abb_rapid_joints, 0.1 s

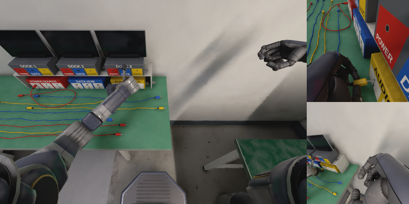R joints 77 81 -60 63 129 -91 2, 476 -383 1140, -16 81 -56, 98 19 0, 11, tips 17 29 107, 18 66 108, 6 43 74, -10 40 66, -22 39 60. L joints 17 45 -60 65 -10 -94 141, 627 232 824, 56 6 -83, 11 -99 1, 1, tips 13 -35 106, 19 -57 108, 7 -45 63, -10 -43 56, -22 -42 51. Torso joints 564. Base. Head 0 54. Camera 107 -2 1415, 59 0 -81, 0 -100 0
T_ROB_R: MoveAbsJ [76.7,81.0,-60.1,63.1,128.6,-90.5,1.7], vmax, fine, tool0;
T_ROB_R: g_MoveTo 10.9;
T_ROB_R: Set_thumb [17.5,28.7,106.8];
T_ROB_R: Set_index [17.9,65.9,107.5];
T_ROB_R: Set_middle [6.0,43.3,74.3];
T_ROB_R: Set_ring [-9.8,40.2,66.2];
T_ROB_R: Set_little [-21.5,38.9,59.9];
T_ROB_L: MoveAbsJ [17.4,45.1,-60.3,65.5,-10.3,-94.1,140.9], vmax, fine, tool0;
T_ROB_L: g_MoveTo 1.0;
T_ROB_L: Set_thumb [13.1,-34.9,105.9];
T_ROB_L: Set_index [18.7,-57.1,108.3];
T_ROB_L: Set_middle [6.6,-44.8,62.7];
T_ROB_L: Set_ring [-10.5,-42.6,55.6];
T_ROB_L: Set_little [-22.0,-42.3,50.9];
Set_torso [563.8];
Set_base [0.0,0.0,0.0];
Set_head [0.1,54.0];

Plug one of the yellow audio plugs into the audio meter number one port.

T_ROB_R: g_MoveTo 11.6;
T_ROB_R: Set_thumb [17.5,28.6,106.8];
T_ROB_R: Set_index [17.6,65.3,107.6];
T_ROB_R: Set_middle [6.0,43.3,74.6];
T_ROB_R: Set_ring [-9.6,40.3,66.4];
T_ROB_R: Set_little [-21.3,39.3,59.9];
T_ROB_L: MoveAbsJ [17.0,45.5,-60.0,64.7,-10.1,-93.7,140.8], vmax, fine, tool0;
T_ROB_L: g_MoveTo 0.0;
T_ROB_L: Set_thumb [14.2,-45.9,100.9];
T_ROB_L: Set_index [21.4,-43.1,99.2];
T_ROB_L: Set_middle [6.6,-44.6,63.2];
T_ROB_L: Set_ring [-10.7,-42.9,55.3];
T_ROB_L: Set_little [-21.4,-41.5,51.5];
Set_head [-0.1,53.8];
